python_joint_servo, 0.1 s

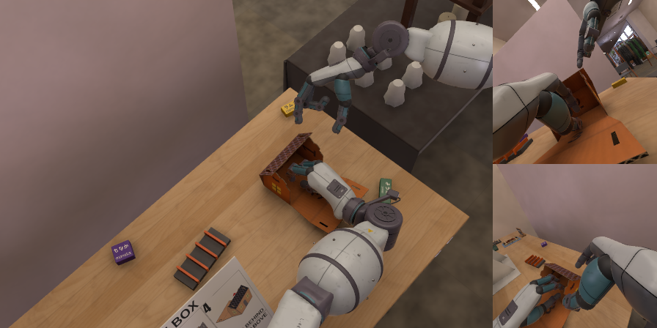R joints 112 75 -73 88 128 -54 6, 777 -406 148, -14 70 -70, 98 18 0, 48, tips 21 10 153, 22 104 155, 8 54 93. L joints 125 -1 -111 99 3 -88 110, 766 -303 35, 70 -12 -71, -70 12 -71, 14, tips 22 -38 154, 30 -73 155, 6 -73 155. Torso joints 275. Base. Camera 478 259 1192, 32 -40 -86, -85 -51 -8
right.servo_j([1.962, 1.301, -1.268, 1.542, 2.240, -0.944, 0.098])
right.gripper.move(0.048)
right.move_thumb(0.021, 0.010, 0.153)
right.move_index(0.022, 0.104, 0.155)
right.move_middle(0.008, 0.054, 0.093)
left.servo_j([2.188, -0.018, -1.942, 1.724, 0.060, -1.538, 1.928])
left.gripper.move(0.014)
left.move_thumb(0.022, -0.038, 0.154)
left.move_index(0.030, -0.073, 0.155)
left.move_middle(0.006, -0.073, 0.155)
torso.move(0.275)
base.move(0.000, 0.000, 0.000)

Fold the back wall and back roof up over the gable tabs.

right.servo_j([1.980, 1.328, -1.250, 1.527, 2.257, -0.999, 0.088])
right.gripper.move(0.049)
right.move_thumb(0.022, 0.011, 0.153)
right.move_index(0.022, 0.105, 0.155)
left.servo_j([2.201, -0.017, -1.937, 1.732, 0.076, -1.537, 1.921])
left.gripper.move(0.034)
left.move_thumb(0.021, -0.018, 0.156)
left.move_index(0.030, -0.073, 0.154)
